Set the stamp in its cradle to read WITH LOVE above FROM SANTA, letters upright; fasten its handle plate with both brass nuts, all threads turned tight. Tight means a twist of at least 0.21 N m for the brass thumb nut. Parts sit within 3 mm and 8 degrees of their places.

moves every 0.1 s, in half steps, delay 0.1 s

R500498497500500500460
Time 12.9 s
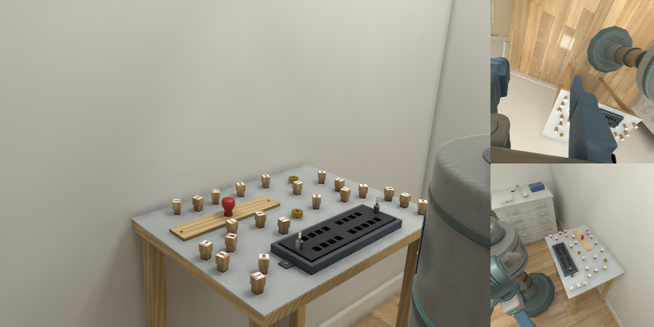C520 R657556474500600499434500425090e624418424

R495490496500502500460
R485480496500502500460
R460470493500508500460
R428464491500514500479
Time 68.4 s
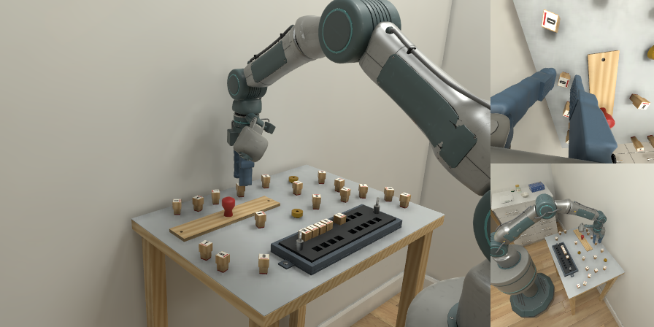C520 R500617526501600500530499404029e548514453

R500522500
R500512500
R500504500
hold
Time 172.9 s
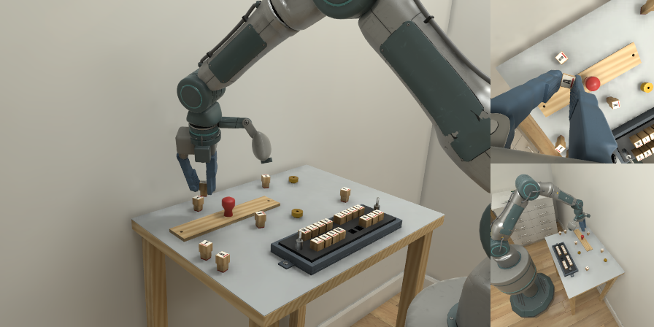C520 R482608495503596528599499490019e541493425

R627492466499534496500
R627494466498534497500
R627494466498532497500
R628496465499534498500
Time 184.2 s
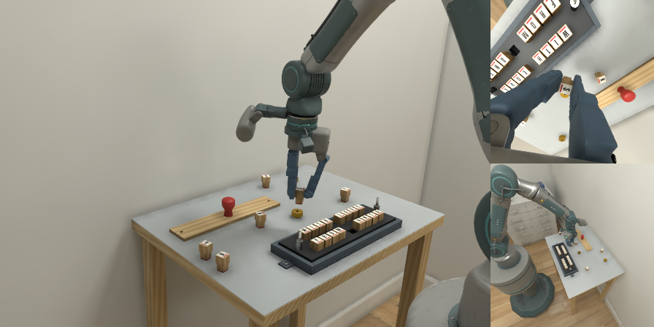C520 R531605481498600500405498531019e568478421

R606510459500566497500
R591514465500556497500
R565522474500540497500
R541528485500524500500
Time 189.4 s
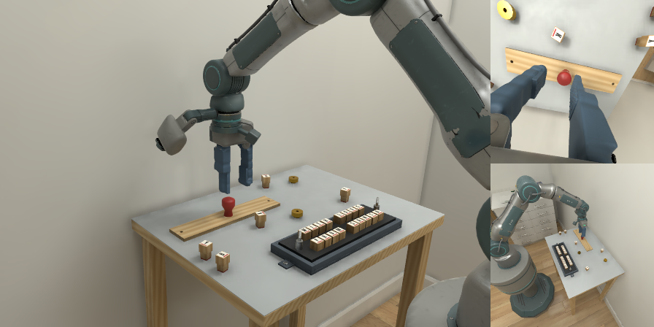C520 R489607492501600500423501436044e545495432

R502510499
hold
hold
hold
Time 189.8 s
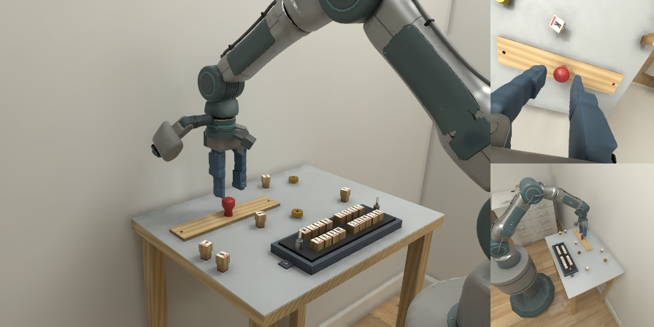C520 R487610493501600500425501433044e543497433

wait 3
R502510499500498500500
R502522499
R503532500
R504534502
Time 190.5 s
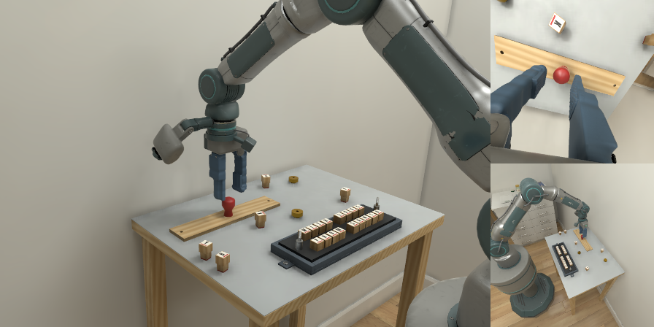C520 R487612493501600500426501433044e543498434

R506526501
R506514501
R506504501
hold
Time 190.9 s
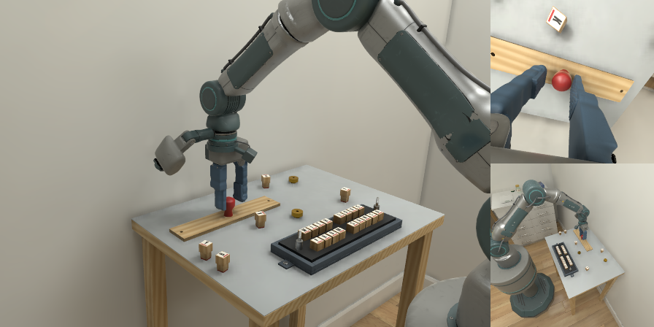C520 R488618494501600500426501433044e542500436

hold
R502498499500500500460
R502498499500500500460
R500498500500500500460
R499496498500500500460
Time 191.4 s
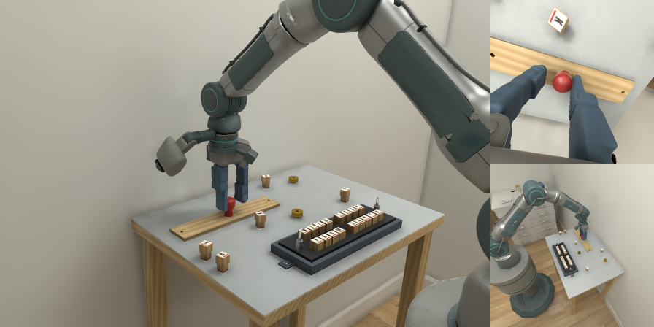C520 R488618494501600500426501433042e542500436

R500496497500500500490
R502498499500500500490
R502498499500500500490
hold
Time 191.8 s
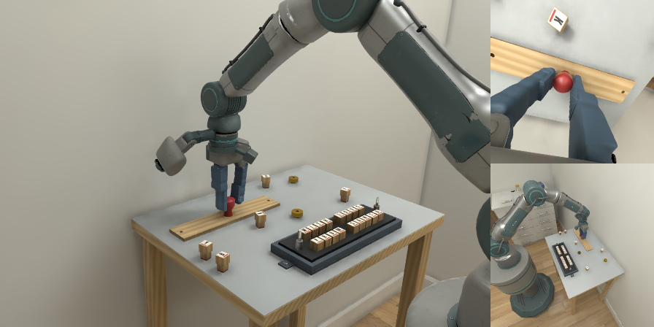C520 R488618494501600500426500433030e542500436

hold
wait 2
R500484497
R500468497
R500446497
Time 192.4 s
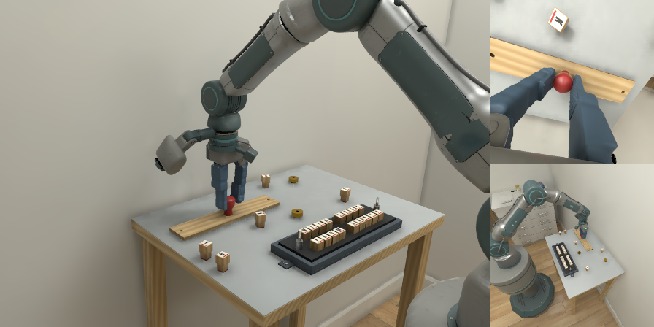C520 R488617494501600500426500433030e542500436

R505434496
R521436492
R545446484
R577458476
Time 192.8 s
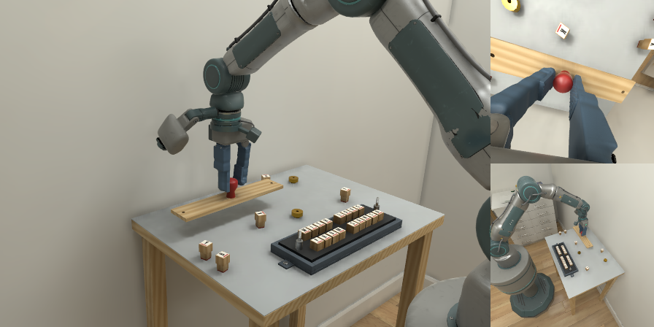C520 R491605493501600500426500433030e546494432

R601466468
R614476463
R615482460
R615488460
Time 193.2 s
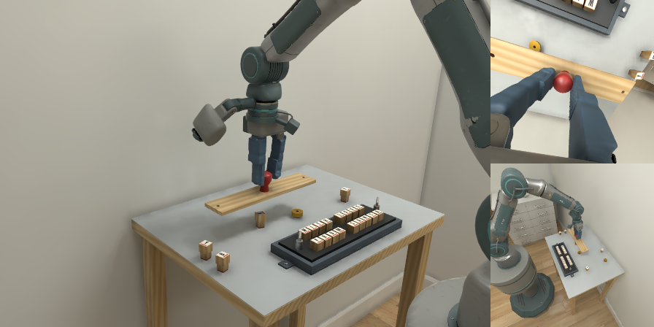C520 R512599486500600500426500433030e558483425

R615492460
R610496463
R598500467
R580504473
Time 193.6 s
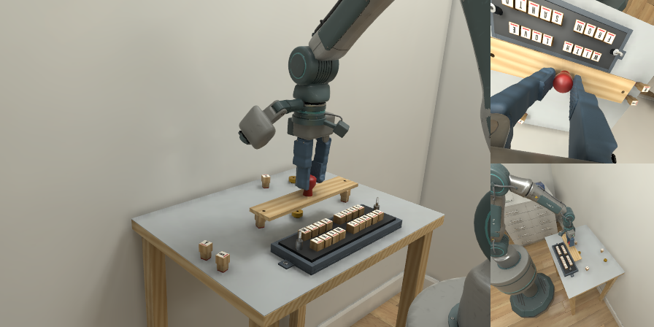C520 R535598478500600500426500433030e571474416

R563506478
R541506485
R523506491502502499500
R509504496
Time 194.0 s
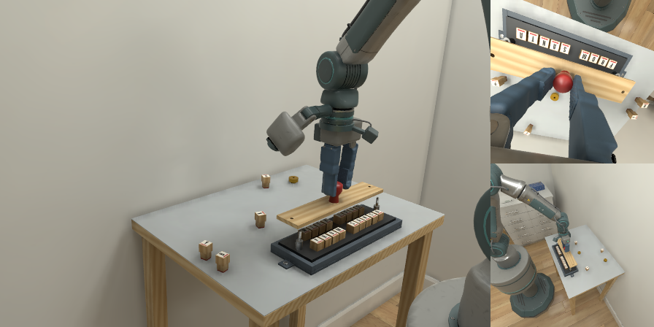C520 R546600475500600499426500433030e578471412

hold
hold
hold
R500498497
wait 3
R507498490
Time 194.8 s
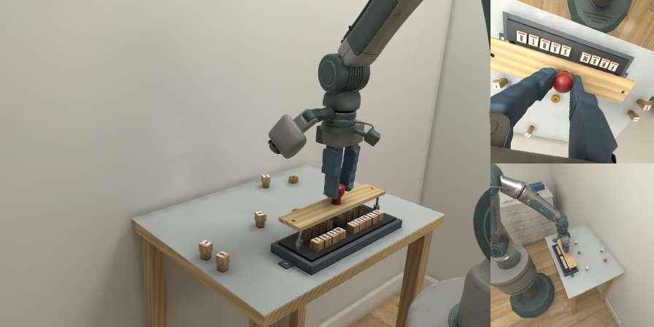C520 R547600474501600500425500433030e578471412

R512498483
R514498482
R512500486
R509502488
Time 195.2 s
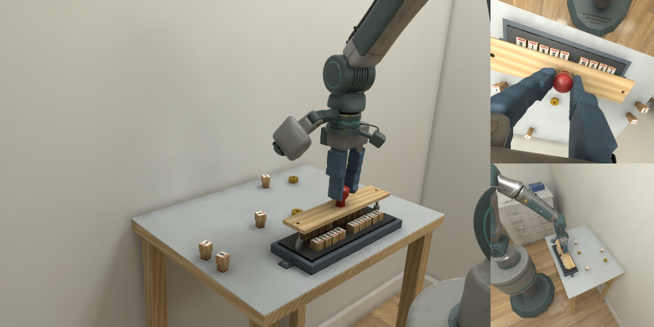C520 R549601472500600500425500433030e579471410

R505502494
R502502496
R500502497
R500504497
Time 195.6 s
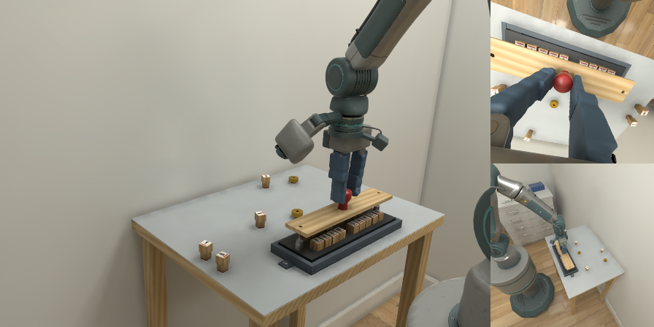C520 R550602471501600500425500433030e579470410

R500508497
R500512497
R502514499
R502516499
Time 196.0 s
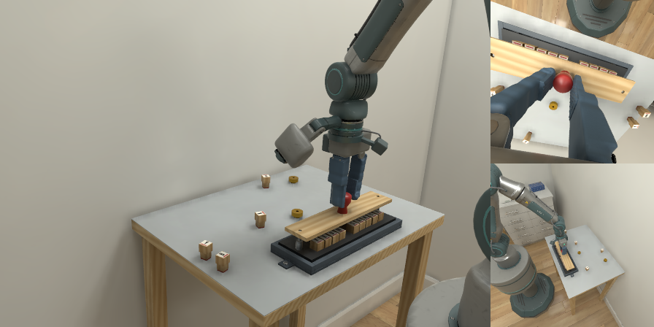C520 R550604471501600500425500433030e579471411

R500514497
R500510497
R500504497500500500500
hold
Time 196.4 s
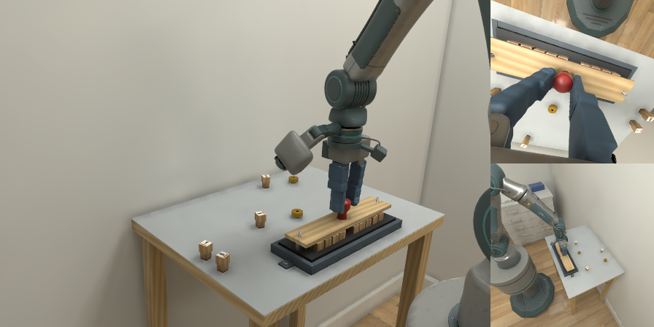C520 R550607471501600500425500433030e577472414

hold
R502500499500500500510
hold
hold
hold
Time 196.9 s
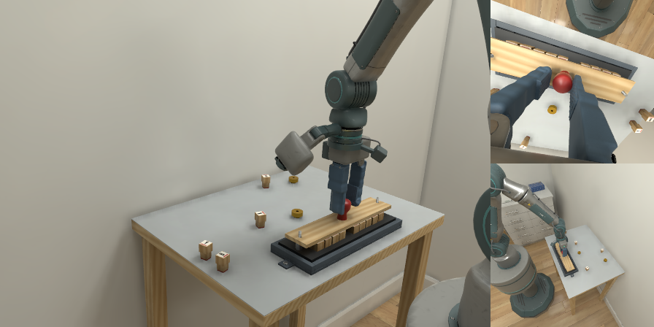C520 R550608471500600499425500433040e577472414

R500496497
R498496497
R496492495
R498482497
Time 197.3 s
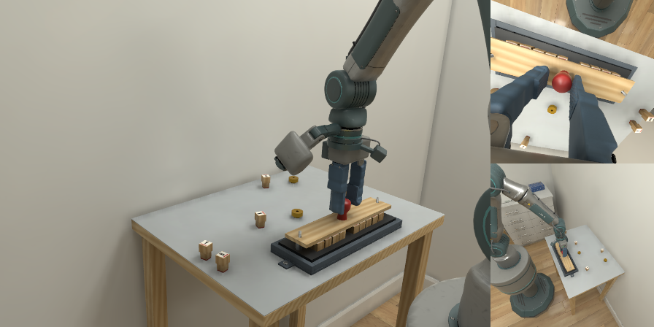C520 R550608471500600499425500433040e577472414

R499468498500500500496
R499460506500496500500
R497462520500490500500
R492476553500476500500
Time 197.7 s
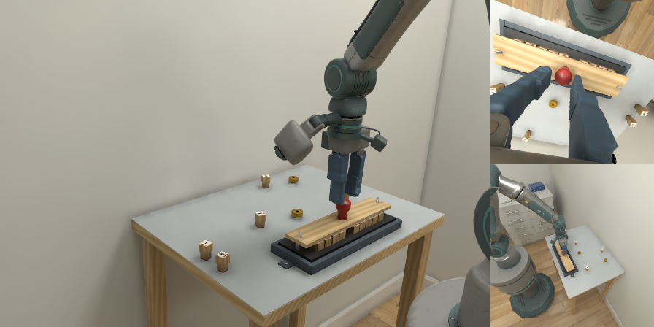C520 R549601472501600499427500432036e579471411

R485490588500464500500
R482502610500454500500
R481504619500450500500
R480504621503448500500
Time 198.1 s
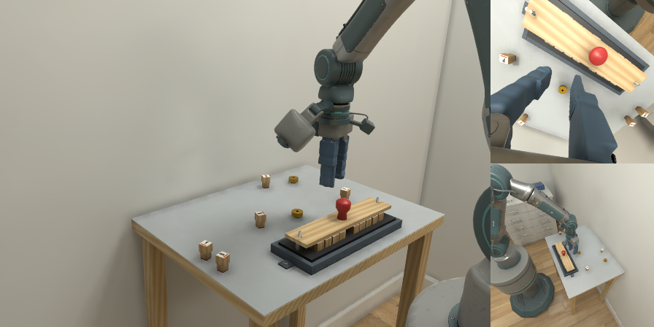C520 R546600491501600499448499415036e576475421

R480506621503448500500
R480510621503448500500
R480512621503448500500
R480516621503448500500
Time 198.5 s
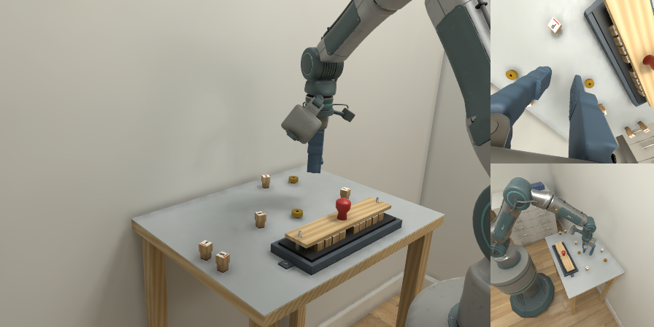C520 R542602517501600499484499401036e571487439

R481520619503448500500
R484528609503452500500
R484532596503458500500
R486536572503470500500
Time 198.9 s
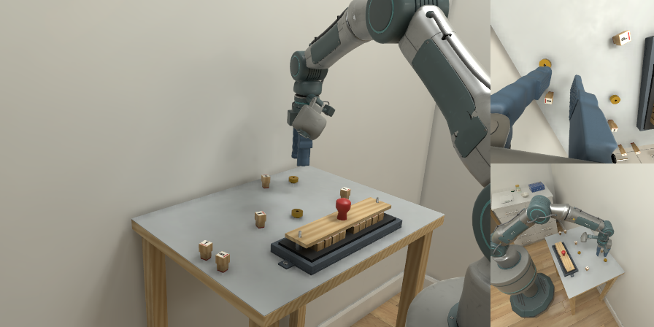C520 R538607541501600498520498402036e567506456

R490538547503480500500
R495532524503490500500
R498522507503496500500
R500510500
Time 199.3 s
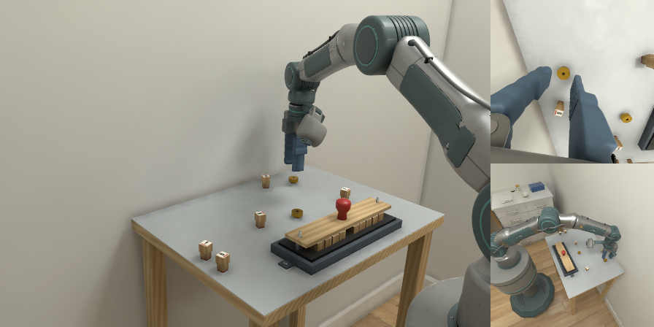C520 R536615551501600499533499405036e565521465

R500502497
hold
hold
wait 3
R503500498500480500500
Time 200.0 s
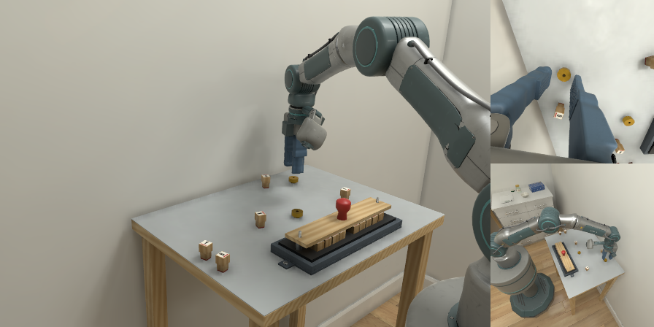C520 R536616551501600500533499405036e565521465

R506504498500464500500
R503510498500472500500
R500518497
R499528498
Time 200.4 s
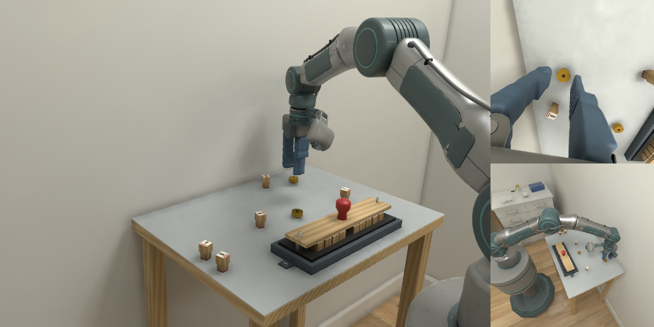C520 R537618551501600499548499412036e565522466

R500534500
R498526501
R498514501
hold
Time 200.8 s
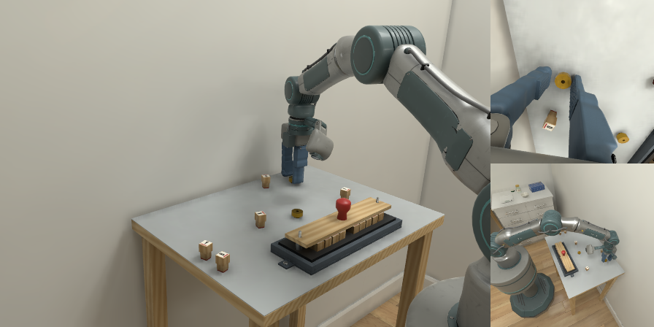C520 R537625551501600499548499413036e565526467

R499498498502500499464
R500498497
R500498497
hold
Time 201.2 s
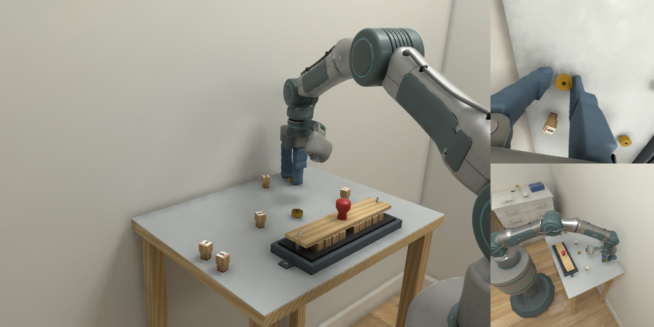C520 R536625552501600500548499413027e564526468

hold
hold
R500480497
R500464497
R502442496
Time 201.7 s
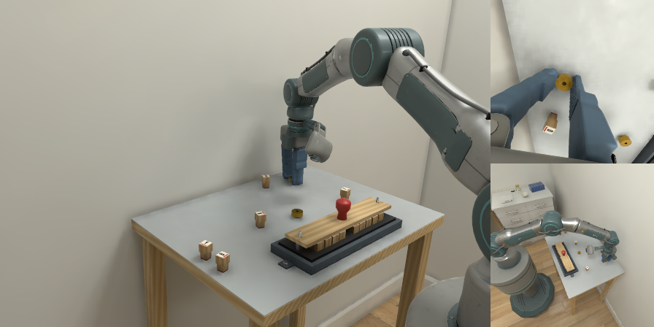C520 R537625552501600500548499412027e565526467

R508434487500496500500
R524436462500486500500
R544446432500476500500
R564458408500466500500
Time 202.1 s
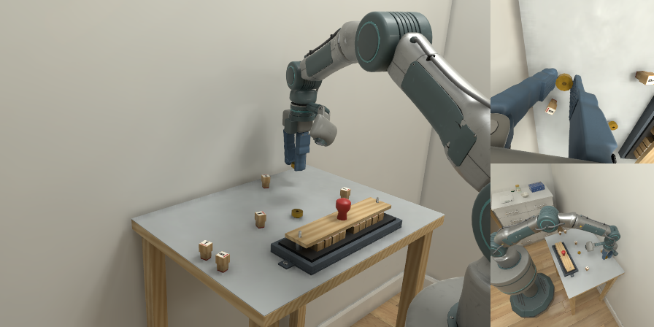C520 R539613549501600500552499415027e567516463

R573468394498462501500
R575478390497460500500
R577484388499460498500
R575488387499458498500
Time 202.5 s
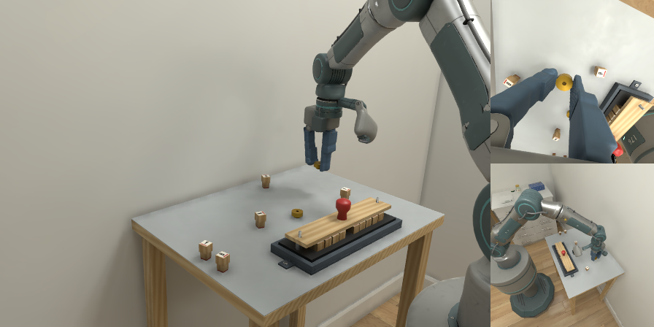C520 R553606528500600500573500431027e575494448

R577492386499458498500
R575494392498460497500
R571498400498464497500
R557500416497468500500
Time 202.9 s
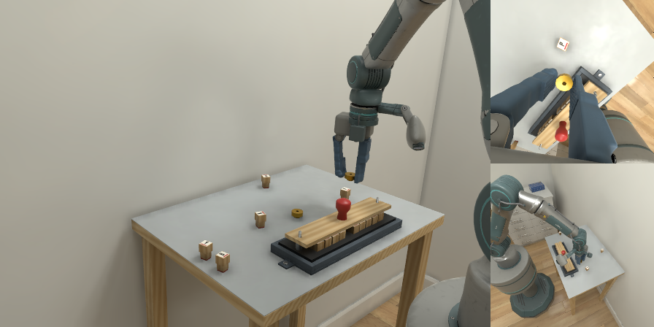C520 R569605505500600501590500456027e583480433

R544502432497476500500
R529504456499484498500
R518506474499490498500
R508502487
